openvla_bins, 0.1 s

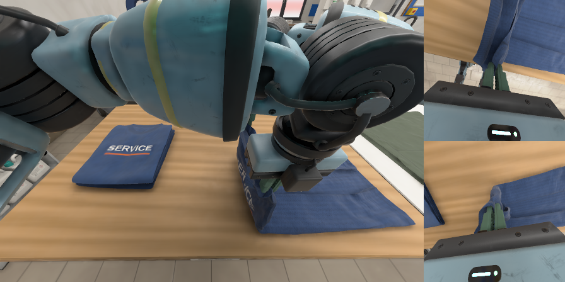R 105 -54 427, -1 66 75, 100 -2 3, 4. L 109 85 272, 0 67 75, 100 -3 2, 6. Base. Head 0 42. Camera 437, 0 -74 -67

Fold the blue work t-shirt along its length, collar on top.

131 126 126 128 128 128 6 131 126 126 128 128 128 7 128 128 128 128 128
